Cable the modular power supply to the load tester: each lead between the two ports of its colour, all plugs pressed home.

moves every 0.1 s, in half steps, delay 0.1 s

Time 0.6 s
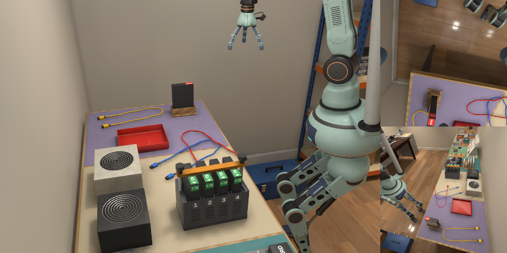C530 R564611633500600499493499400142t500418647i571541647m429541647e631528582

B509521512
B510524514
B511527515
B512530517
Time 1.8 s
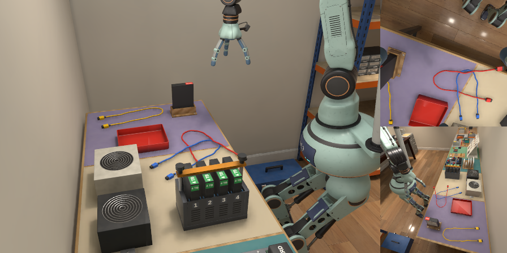C530 R539611578501600500509500400142t500418647i571541647m429541647e613528538

B514536521
B514534519
B513532518
B512529517
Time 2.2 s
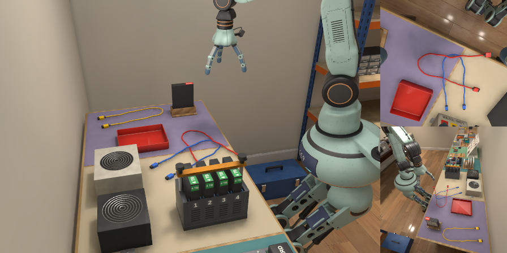C530 R532611556501600500515500401142t500418647i571541647m429541647e608528521

B511527516
B509524514
B508520511
B507516509
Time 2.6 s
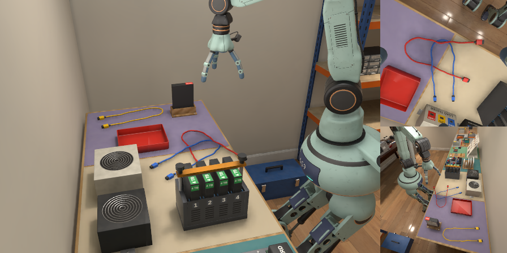C530 R527611540501600500520500402142t500418647i571541647m429541647e605528509

B505512507
B503508505
hold
hold
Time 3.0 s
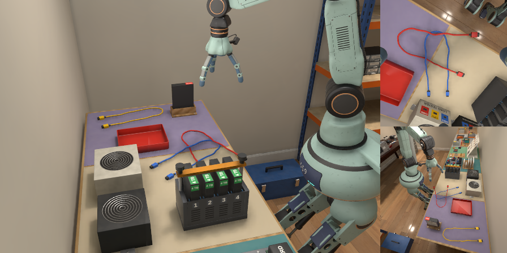C530 R526611533501600500522500402142t500418647i571541647m429541647e605528505

hold
hold
hold
hold
